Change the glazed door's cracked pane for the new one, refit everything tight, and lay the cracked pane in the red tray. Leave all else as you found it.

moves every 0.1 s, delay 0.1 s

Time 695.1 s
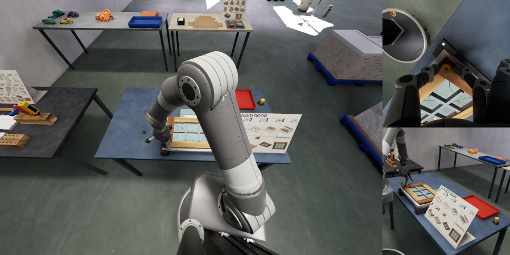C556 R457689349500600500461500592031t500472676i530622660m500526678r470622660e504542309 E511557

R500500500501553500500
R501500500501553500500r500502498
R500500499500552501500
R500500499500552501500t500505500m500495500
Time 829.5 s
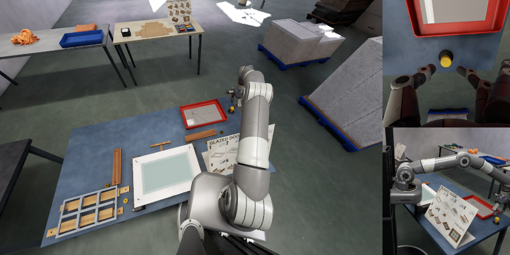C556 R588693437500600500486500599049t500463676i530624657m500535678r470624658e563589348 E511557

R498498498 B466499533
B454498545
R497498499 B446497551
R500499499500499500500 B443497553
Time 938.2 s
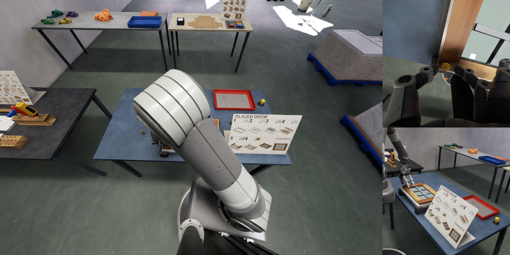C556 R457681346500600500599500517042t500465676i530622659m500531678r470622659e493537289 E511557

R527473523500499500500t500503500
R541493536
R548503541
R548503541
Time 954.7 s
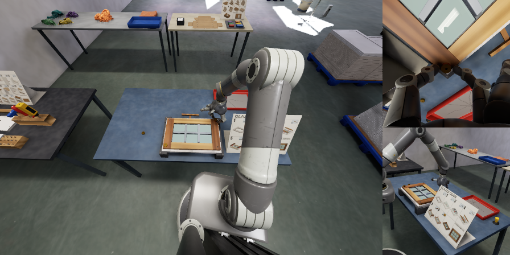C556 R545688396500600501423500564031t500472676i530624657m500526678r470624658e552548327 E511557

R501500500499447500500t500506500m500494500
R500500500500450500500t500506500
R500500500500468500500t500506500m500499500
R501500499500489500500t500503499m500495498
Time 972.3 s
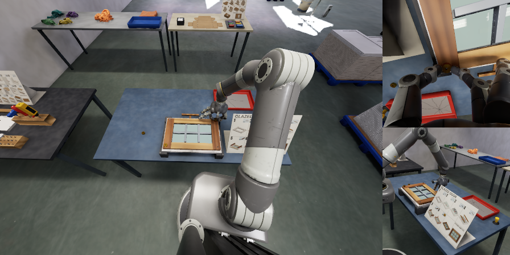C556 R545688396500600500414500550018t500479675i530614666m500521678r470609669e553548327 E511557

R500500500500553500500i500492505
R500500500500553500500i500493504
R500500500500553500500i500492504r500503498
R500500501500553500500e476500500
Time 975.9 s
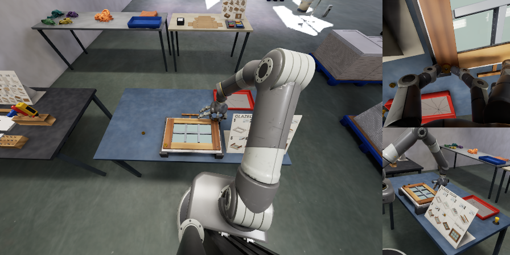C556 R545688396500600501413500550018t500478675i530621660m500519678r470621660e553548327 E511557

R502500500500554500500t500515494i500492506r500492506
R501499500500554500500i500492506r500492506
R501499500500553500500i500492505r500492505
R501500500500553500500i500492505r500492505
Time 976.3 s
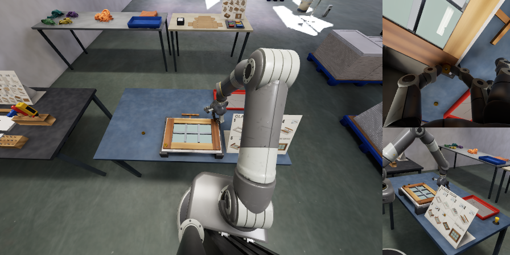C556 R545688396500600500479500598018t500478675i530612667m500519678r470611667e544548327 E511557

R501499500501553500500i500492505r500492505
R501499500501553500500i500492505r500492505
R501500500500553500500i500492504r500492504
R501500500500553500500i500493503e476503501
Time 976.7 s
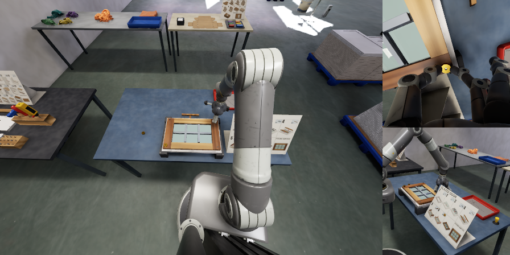C556 R545688396500600500559500581017t500478675i530602673m500519678r470602673e535548328 E511557

R500500501501553500500t500515495i500494503r500496502
R500501500501553500500r500497501
R500502500500553500500t500513495i500498501m500479491
R500504500500554500500t500509497i500502499m500488496r500501499
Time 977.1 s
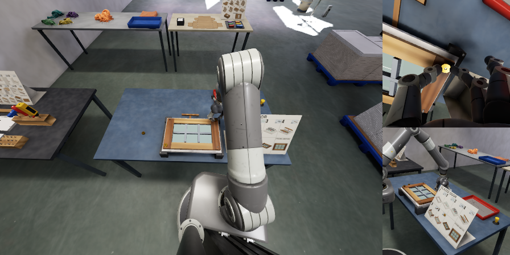C556 R546687396500600501599500512008t500481674i530595676m500513675r470596676e525550328 E511557

R498505499499551500500t500502500i500505497r500505497
R498506499499533500500t500502500i500506497m500491497r500507497
Rt500503499i500505497m500489495
hold
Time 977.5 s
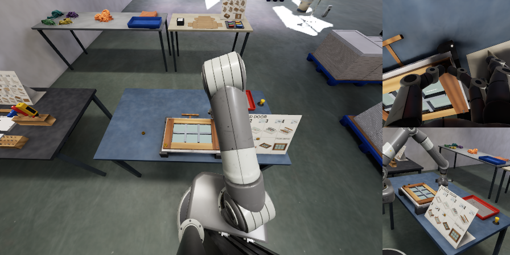C556 R546687397500600501588501453005t500485673i530600674m500513676r470601673e519552328 E511557

Rt500505498i500501500m500487494r500499500
R500500501500500500500
Rt500506498i500497502m500484493r500497501
Rt500507498i500496502m500483493r500497501
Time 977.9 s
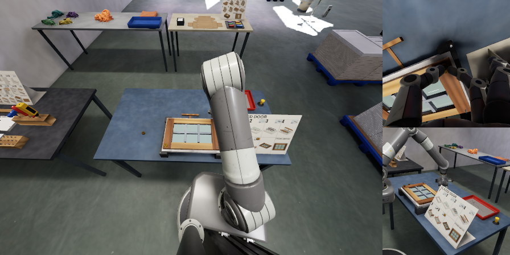C556 R546687396500600501588501452005t500485673i530602673m500513676r470601673e519552327 E511557

R499501500t500508497i500496502m500483492r500497502
R500500500500500500500i500496502m500483492r500497502
Rr500497502
Ri500497501
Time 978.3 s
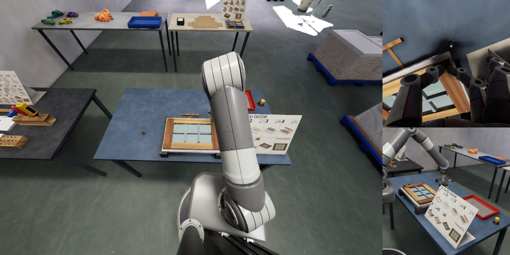C556 R546687397500600501588501452004t500484673i530596676m500512676r470596676e519552328 E511557

Rr500498501
hold
R499502499t500506497i500503499m500486493r500502499
R498505498t500497500i500514493m500499498r500514493
R497507498499499500500t500487502i500517491m500513501r500521487
Rt500483503i500520487m500519503r500522486
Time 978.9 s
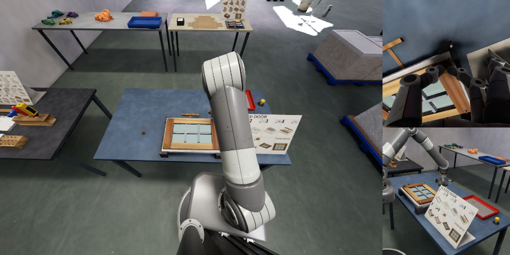C556 R546687397500600501588501453006t500484672i530606671m500513675r470607670e519552328 E511557

R497499498t500480504i500516489m500520503r500516489
R497488498t500480505i500513490m500510502r500510492
R504478507500498499500t500491501
R512476520500495500500t500499500
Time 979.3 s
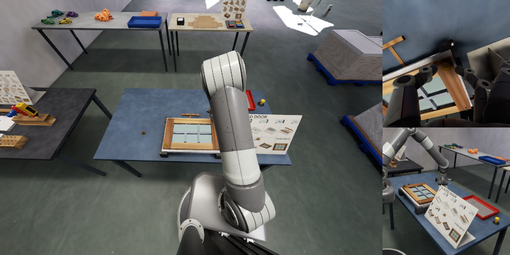C556 R546682397500600501589500454044t500464676i530624658m500531678r470623658e519550326 E511557

R520485535499492500500t500503500m500499500
R526497547499489500500t500503500r500501499
R529505552500488500500
R532506552501487500500
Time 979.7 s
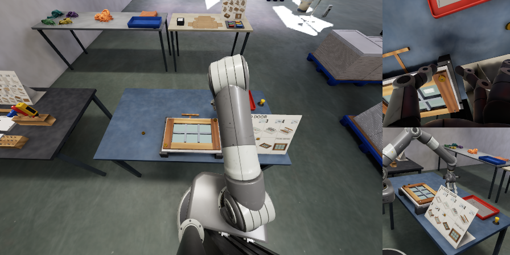C556 R557679416500600500595500468041t500467676i530624658m500531678r470625657e527560336 E511557

R537506546501486500500
R545507539501485500500
R552507526501484501500
R557507509501484501500
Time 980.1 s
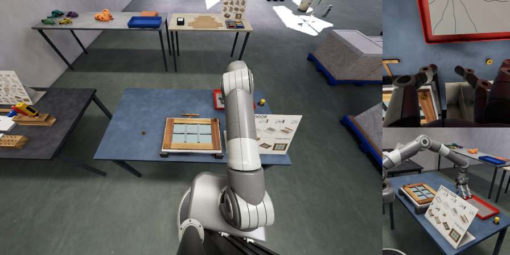C556 R576682432500600499600500491041t500467676i530624658m500531678r470625657e543577347 E511557

R559506493502485500500
R557506481502486500500
R555505475501487500500
R554505472500488500500
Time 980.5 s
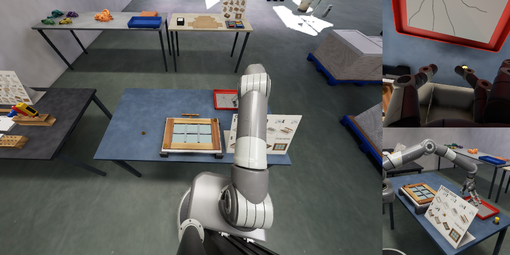C556 R602685426500600501599500514041t500467676i530624658m500531678r470625657e558577345 E511557

R547512474500489500500
R536527480500492500500
R522534488500495500500
R508531496
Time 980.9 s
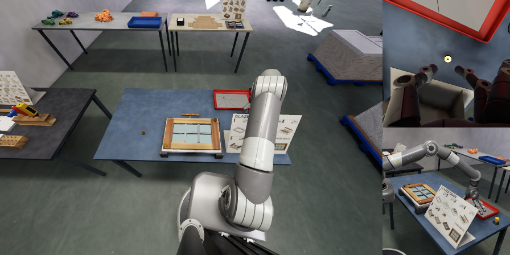C556 R618695416499600500596501527041t500467676i530624658m500531678r470625657e569580344 E511557

R501519499
R500508500
hold
hold
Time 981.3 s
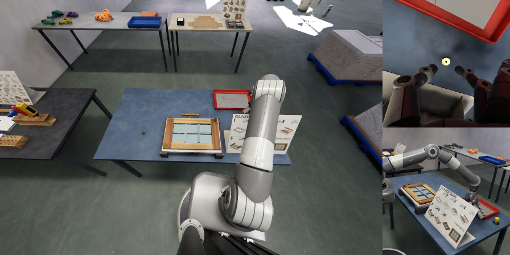C556 R618700416500600501596500527041t500467676i530624658m500531678r470625657e570583345 E511557

hold
R500508499
R500517499
R500523499500501499500
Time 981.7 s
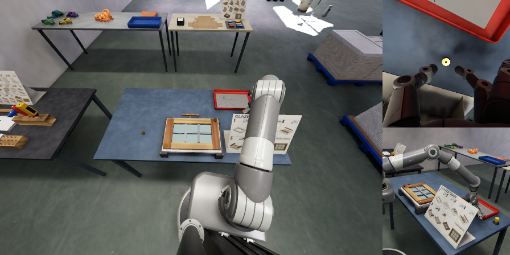C556 R618704416500600500596500527041t500467676i530624658m500531678r470625657e570585345 E511557

R500523500t500505500m500495500
R499519500500500500500t500506500m500494500
R500512500m500494500
R500506500t500506500m500494500
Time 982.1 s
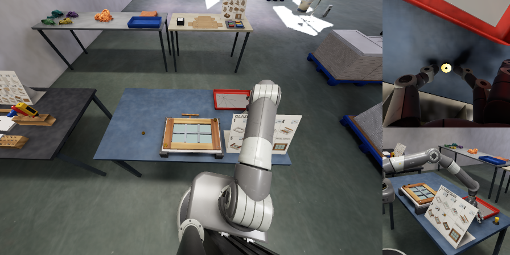C556 R618712416500600500596500527031t500472676i530624658m500526678r470625657e571590347 E511557

Rt500506500m500494500
Rm500494500
Rt500506500m500494500
Rt500502499m500496499
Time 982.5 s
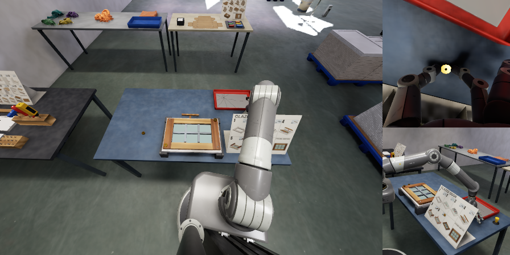C556 R618713416500600500596500527022t500476676i530624658m500521679r470625657e571590347 E511557

Rt500506498i500499501m500491497r500496503
Rt500509496i500494505m500486494r500493506
Rt500510496i500490508m500485494r500493506
Rt500511496m500485494r500492506
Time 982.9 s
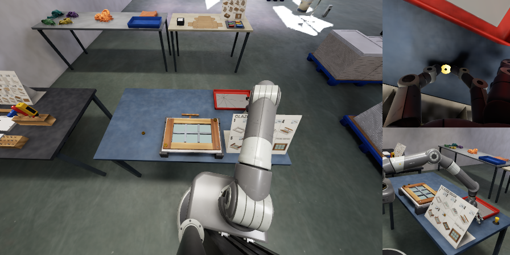C556 R618713416500600500596500527019t500477676i530619662m500519678r470619662e571590347 E511557

Ri500492506r500492506
R501498500t500510497i500492505r500492506
R501489500i500492505r500492505
R500476500i500492505r500492505
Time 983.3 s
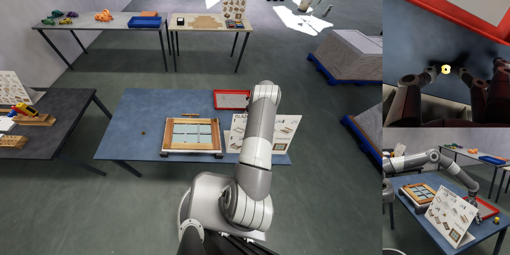C556 R618711416500600500596500527019t500477676i530608669m500519678r470610669e571589346 E511557

R499458500i500492505r500492505
R500446500i500493504r500492505
R499440500
R496439499
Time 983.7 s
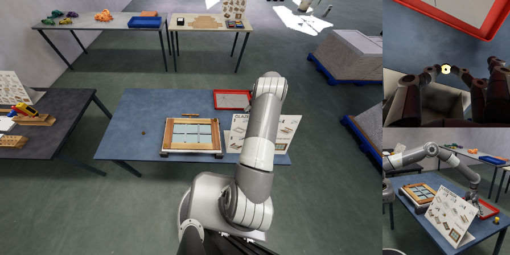C556 R618689416501600501596499526019t500477676i530600674m500519678r470600674e568575342 E511557

R486441498499499500500i500497501
R477446496499495500500
R473460495499482500500
R472475495499469500500i500497501
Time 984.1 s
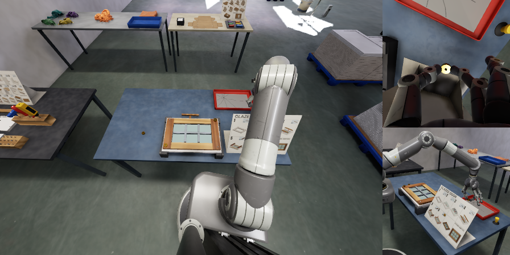C556 R610666414501600501592499539019t500477676i530597675m500519678r470599675e562560335 E511557

R468484495499464500500
R462486494499463500500
R457488492499463500500
R456489491499464500500
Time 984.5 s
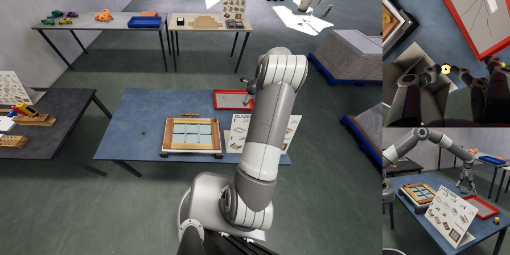C556 R593660412501600501556498583019t500477676i530595676m500519678r470599675e557550328 E511557

R456490490499464500500
R457490489499464500500
R460490486499464500500
R463490484499464500500
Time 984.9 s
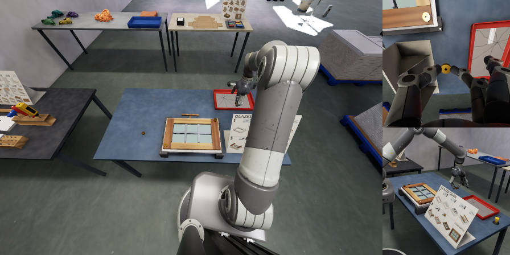C556 R574655407501600501503499600019t500477676i530595676m500519678r470599675e552542320 E511557

R467490481499464500500
R469490477499464500500
R472490474499464501500
R475490472499464501500
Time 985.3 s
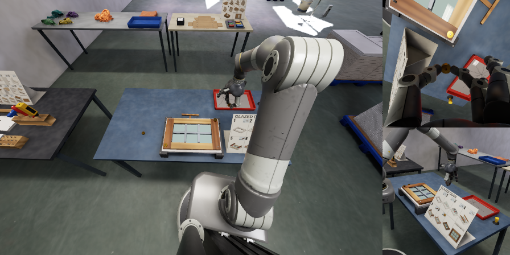C556 R560651397501600501448499585019t500477676i530595676m500519678r470599675e550535310 E511557

R479490469499464500500
R482490465499464500500
R485489462499464500500
R488490460499464500500
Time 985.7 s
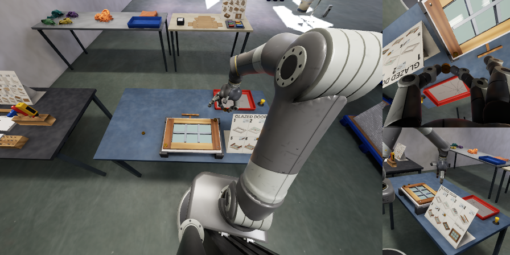C556 R551647382501600501410500543019t500477676i530595676m500519678r470599675e548527296 E511557

R491490457499464500500
R492490456499464500500
R493491456498464500500
R493493458498464500500
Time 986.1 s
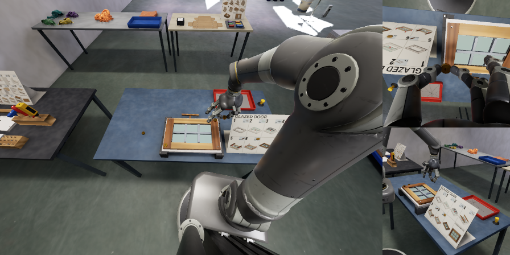C556 R547642363501600501401501488019t500477676i530595676m500519678r470599675e545521278 E511557

R494498463499464500500
R495504467499466500500
R496518469499474500500
R496532471499483500500
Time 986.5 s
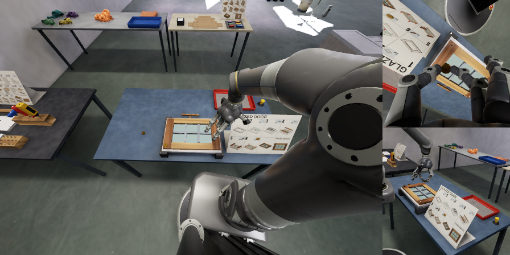C556 R544645347501600501419501441019t500477676i530595676m500519678r470599675e541519266 E511557

R497546481499492500500
R499556491
R500560498
R500556500
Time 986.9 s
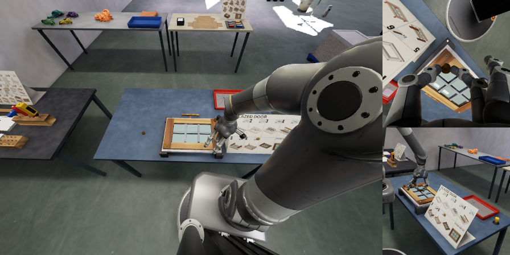C556 R543669342501600500424500435019t500477676i530595676m500519678r470599675e545522281 E511557

R499543500
R499529499
R500514499
R501504500
